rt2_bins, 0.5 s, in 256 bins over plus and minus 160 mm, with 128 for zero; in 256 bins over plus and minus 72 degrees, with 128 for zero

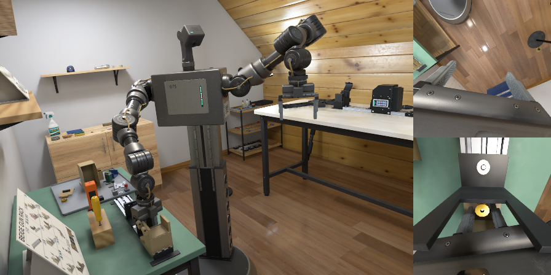R 592 -46 899, 1 0 -100, -88 48 0, 35. L 353 513 1282, 0 0 -100, 0 100 0, 110. Base. Camera 1465 471 1527, -92 -27 -27, -25 96 -9

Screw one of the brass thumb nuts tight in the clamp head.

0 128 128 128 128 128 126 255 128 128 128 128 128 128 0 128 128 128
